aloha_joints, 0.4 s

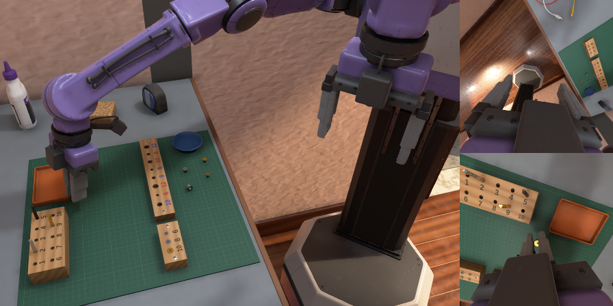R joints 103 17 -31 41 52 -65 -4, 641 -533 46, 18 -5 -98, -29 -96 0, 13. L joints 136 -14 39 48 16 -108 73, 547 -44 318, 0 0 -100, 0 -100 0, 94. Torso joints 761. Camera 1012 8 675, -66 -35 -67, -48 88 1
[2.371, -0.246, 0.688, 0.845, 0.287, -1.877, 1.273, 1.00, 1.806, 0.294, -0.544, 0.724, 0.900, -1.141, -0.078, 0.14, 0.761]

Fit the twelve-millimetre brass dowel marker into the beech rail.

[2.373, -0.245, 0.688, 0.849, 0.286, -1.875, 1.272, 1.00, 1.831, 0.286, -0.549, 0.751, 0.896, -1.140, -0.081, 0.09, 0.761]
